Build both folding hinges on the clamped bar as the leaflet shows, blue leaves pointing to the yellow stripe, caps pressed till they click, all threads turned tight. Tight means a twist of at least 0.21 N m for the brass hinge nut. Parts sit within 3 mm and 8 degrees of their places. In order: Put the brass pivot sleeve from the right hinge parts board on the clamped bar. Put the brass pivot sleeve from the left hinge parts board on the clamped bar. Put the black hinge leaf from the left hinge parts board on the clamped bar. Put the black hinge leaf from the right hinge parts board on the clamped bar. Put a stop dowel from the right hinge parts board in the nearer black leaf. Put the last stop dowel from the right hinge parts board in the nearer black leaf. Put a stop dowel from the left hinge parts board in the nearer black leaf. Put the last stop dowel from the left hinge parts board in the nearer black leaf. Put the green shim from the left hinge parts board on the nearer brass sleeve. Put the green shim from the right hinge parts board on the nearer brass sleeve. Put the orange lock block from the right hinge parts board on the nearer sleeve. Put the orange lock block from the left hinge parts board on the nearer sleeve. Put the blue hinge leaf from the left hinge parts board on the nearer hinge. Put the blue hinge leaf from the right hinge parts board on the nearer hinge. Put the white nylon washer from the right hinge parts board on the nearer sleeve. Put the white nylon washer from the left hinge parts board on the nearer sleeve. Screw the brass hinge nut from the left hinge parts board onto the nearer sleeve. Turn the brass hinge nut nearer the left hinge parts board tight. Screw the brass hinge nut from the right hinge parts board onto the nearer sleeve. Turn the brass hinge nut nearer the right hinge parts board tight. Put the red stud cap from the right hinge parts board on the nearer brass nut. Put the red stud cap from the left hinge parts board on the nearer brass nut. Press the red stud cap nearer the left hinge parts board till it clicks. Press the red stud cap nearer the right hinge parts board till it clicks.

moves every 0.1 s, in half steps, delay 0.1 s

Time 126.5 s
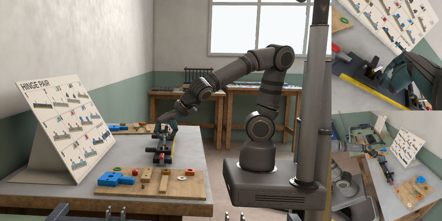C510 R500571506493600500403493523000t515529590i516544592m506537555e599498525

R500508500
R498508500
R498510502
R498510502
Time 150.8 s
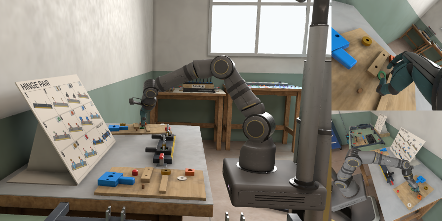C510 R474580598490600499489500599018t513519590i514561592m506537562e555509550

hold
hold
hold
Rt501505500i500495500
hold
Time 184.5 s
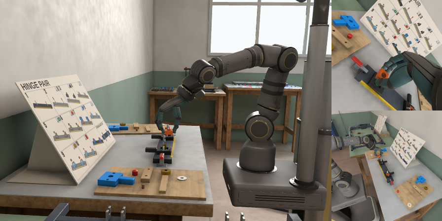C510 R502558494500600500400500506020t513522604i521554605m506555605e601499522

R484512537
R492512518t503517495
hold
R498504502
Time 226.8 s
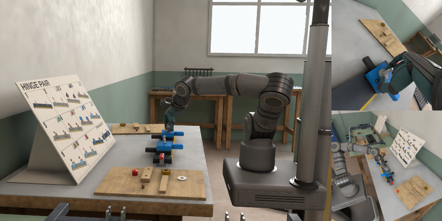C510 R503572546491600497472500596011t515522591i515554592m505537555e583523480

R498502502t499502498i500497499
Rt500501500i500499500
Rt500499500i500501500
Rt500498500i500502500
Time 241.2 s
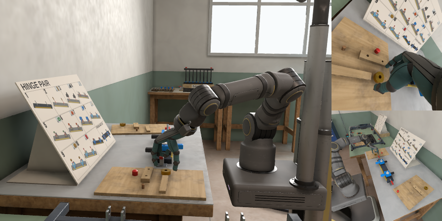C510 R501574454500600500417500556034t513507605i513571606m505536563e591520482

R500526502
R499526504t500504500i500496500
R498520502t500504500i500495500
Ri500495500
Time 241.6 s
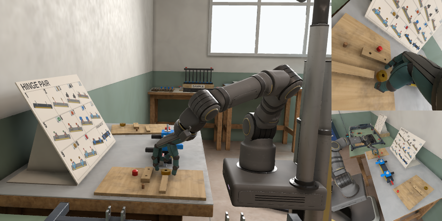C510 R501577454500600500417500555027t513512605i513566606m505536563e590517484

Rt500504500i500494500
Rt500504500i500494500
Rt500505500i500494500
Rt500505500i500493500
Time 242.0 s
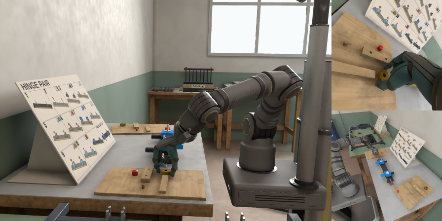C510 R501578454500600500417500555020t513516605i513561606m505536563e590518484

Rt500505500i500493500
Rt500505500i500492500
Rt499503499i500492499
Rt500504499i501493498m500500499
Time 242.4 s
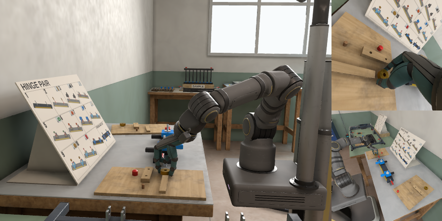C510 R501578454500600500417500555014t513520605i513556607m505536563e590518484

R500498502t500509498i501490497m500500498
R500490502t501513497i502488496m500500497
R499474504
R498454509t501514496i502488496m500500497
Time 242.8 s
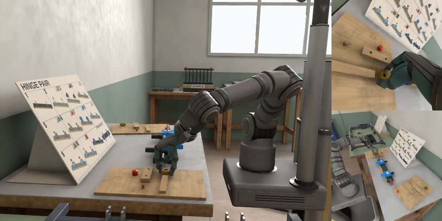C510 R501577454500600500417500555013t513520605i513554606m505537561e590518484

R498436529t501513497
R497420558m500500497
R495418594e513444567
R494430618e516440580
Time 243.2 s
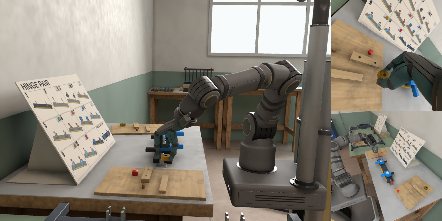C510 R501567459500600500417500555012t513521605i513554606m505537558e591514487

R493450633m500500497e516442589
R493468641
R492482637
R494494625m500501498
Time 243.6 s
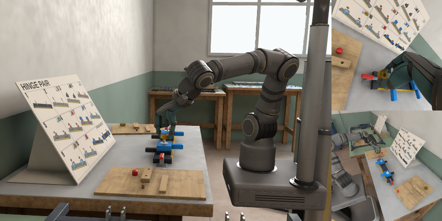C510 R500558481500600500417500555012t513521605i513554606m505537555e593504501

R495502604
R497508579
R498512554
R499512531
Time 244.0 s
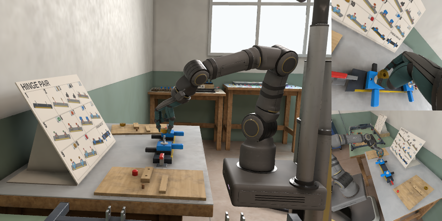C510 R499559497500600500417500555013t513521605i513554606m505538553e596501510

R498510517
hold
hold
hold
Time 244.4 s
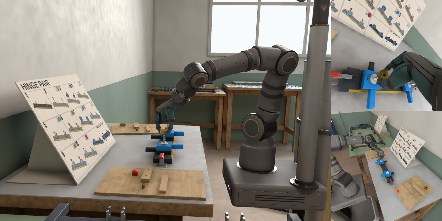C510 R499560500500600500417500555013t513521605i513554606m505538553e597501511

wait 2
R500502502
R498506502498500500500
R498510502
R498512502
R498512500
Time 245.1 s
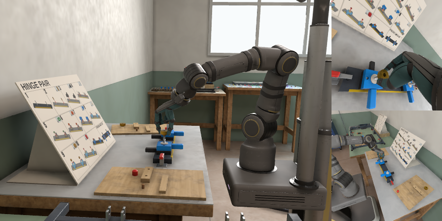C510 R499561500500600500417500555013t513521605i513554606m505538553e597501511

R500514500
R500514500
R500514502
R498514502
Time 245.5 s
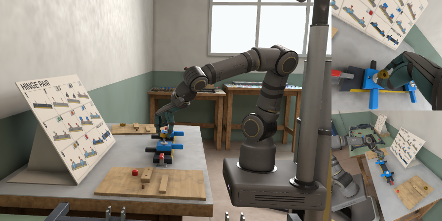C510 R499564500500600499417500555013t513521605i513554606m505538553e596501511

R498514502
R498514502
R498512502
hold
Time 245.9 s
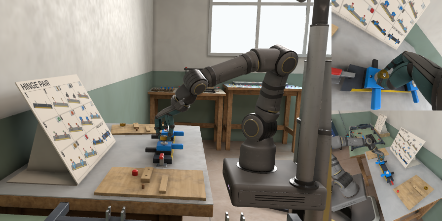C510 R499566500500600499417500555013t513521605i513554606m505538553e596501510

hold
hold
R498500502500526500500
R498500502500554500500
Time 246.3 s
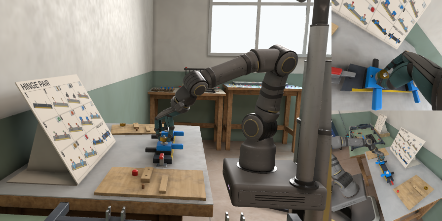C510 R499567500500600499417500556013t513521605i513554606m505538553e596501510

R498500502500590500500
R498500502500612500500
R498502500500626500500
R498502500500628498500
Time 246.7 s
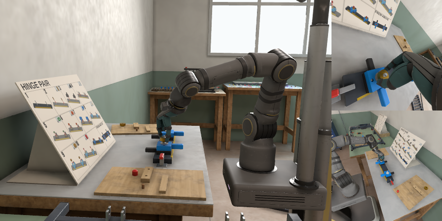C510 R499567500499600500454500589013t512520605i513554605m505538553e591505500

R498502500500614498500
R498502500500594498500
R498502500500560498500
R498500500498532500500
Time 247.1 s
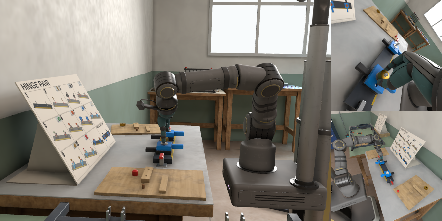C510 R499567500499600500515500599013t511521604i513554606m505538553e577516486

hold
R498500500498502500500
Rt505512497
hold
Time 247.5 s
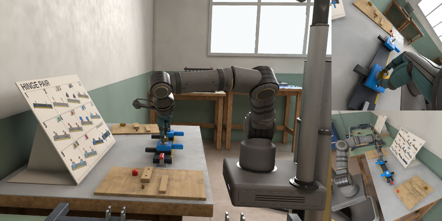C510 R499567500500600500524500597013t511521604i513555606m505538553e573519485

R498500500500490500500t502506499i501493499
R497500497500476500500t499500500i500499500
R499500494500462500500t499499500i500501500
R500500492500452500500t499498500i500501500
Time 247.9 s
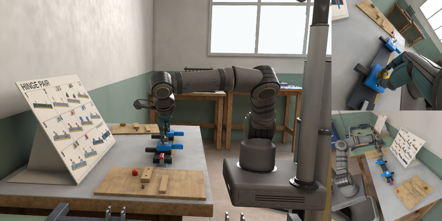C510 R499567500500600500518500598014t512521604i513557606m505538553e574518485

R502498489500450500500t499497500i500501499
R504498489500450500500t499496500i500501499e544470523
R504498489500450500500t500492500i501506499m500499503e543470527
R506498488500450502500t501487500i501511499m500499506e543468533
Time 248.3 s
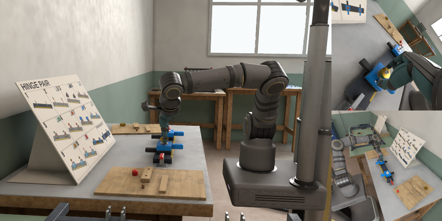C510 R500567499500600500491500600020t511518604i512563606m505538553e581515487

R506498490500448502500t502485500i502516499m500499506e543470535
R510498490500450500500t502490500i502515499m500500505
R517498494500450500500i501507500m500500504
R530498495500450500500t500498500i499499500
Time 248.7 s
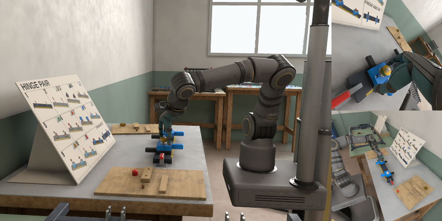C510 R501567496500600500463500593041t513504605i514580605m505537560e588510493

R538500497500450500500i499496501e555464570
R542502495500452500500i499496500m500500501e549466573
R535502490500452500500
R527502484500452500500i500494501
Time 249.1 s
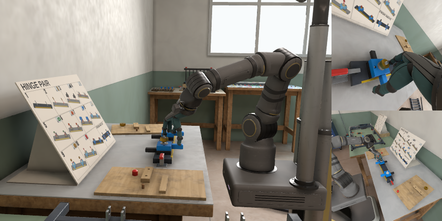C510 R507567496499600500438499579044t513503605i512581604m505536562e596504503

R514502480500450498500i501491501
R501500479500450498500i503490502
R488500482500448500500i504490502
R474500485498448500500i504494501
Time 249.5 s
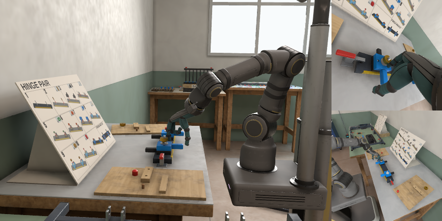C510 R511567494500600500420500560039t512503605i510571605m505536562e602502511

R471500509500450500500i503501500
R473500525500450500500i502505500
R475500536500450500500i501508500
R483500543498452500500i500508500
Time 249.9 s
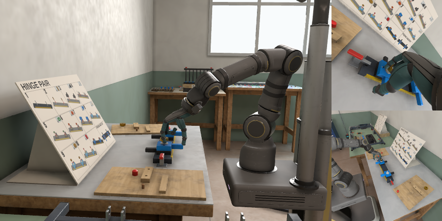C510 R506567494500600500406500534037t512503605i515568606m505536562e602500516

R495500548498452500500i500509499
R506498552500454500500i497508499
R517498545500452500500
R523498536500452500500i496499500
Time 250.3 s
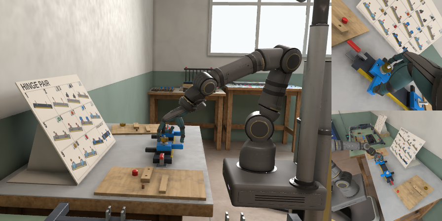C510 R506568501500600500400500506043t512503605i516581605m505536562e604499522

R526498525500452500500i497495500
R527498512500452500500i499493501
R523498501500452500500i500489502
R516498490500452500500i503488502
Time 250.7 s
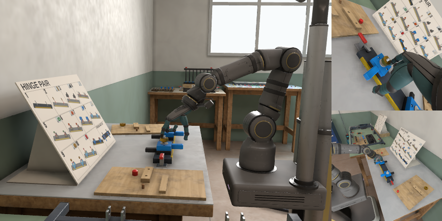C510 R510568505500600500402500479045t513503605i509584603m505536562e608500530

R505498478500450500500i504487502
R493500469500446500500i505488502
R481500470502444500500
R463500490500446498500i503504501
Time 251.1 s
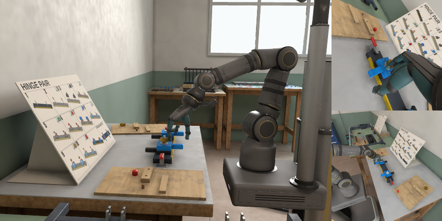C510 R511567503499600500411499454036t513503605i513566606m505536562e606499536

R458500505500448498500i501507500
R455500517500450500500i500510500
R457498528500452500500i500511499
R462498539500454502500i498510499
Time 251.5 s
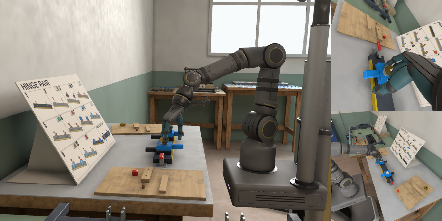C510 R505568503501600500429501429039t512503605i517572606m505536562e596497537

R473496545498454500500
R487496544498452502500i496499500
R498496537498452500500i497495500
R509496529500452500500i497491501
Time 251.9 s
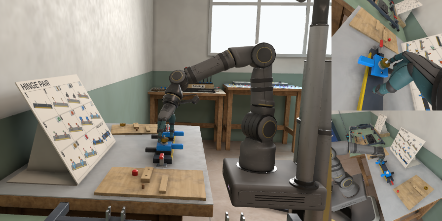C510 R501568509500600500451500413046t512503605i514585604m505536562e587497535

R515496519500454500500i499488502
R522496505500456500500i502486502
R526498488498464498500i503487502
R524498472i503494501
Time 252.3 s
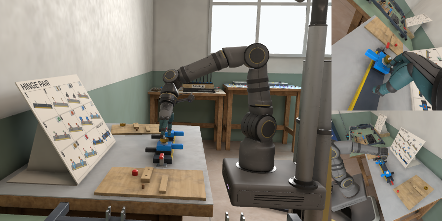C510 R502568512500600500473500404038t513503605i511571605m505536562e581497533

R509498467i502502501
R497498468500496500500i502506500
R483500471i501510500
R472500478i500513500
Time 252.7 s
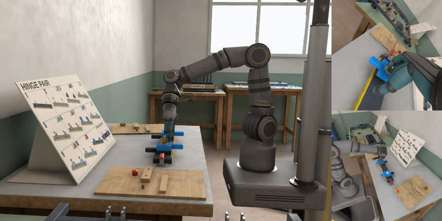C510 R505568508500600500480500402034t512503605i515563606m505536562e581497533

R465498490i499515499
R462498503i498513499
R467498516i497506499
R479498525i497502499
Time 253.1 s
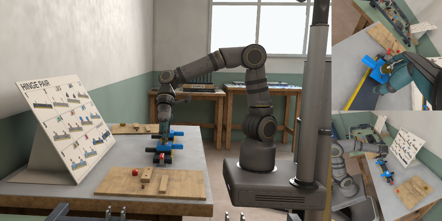C510 R500568506500600500480500402043t512503605i515580605m505536562e577498530

R490498529i497499500
R501498531i497497500
R506498525i499495501
R506498519i500492501
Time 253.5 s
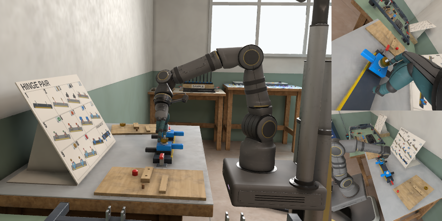C510 R498568510500600500480500402045t513503605i510584604m505536562e575498530

Ri502491501
Ri503490501
Ri503492501
Ri504494501
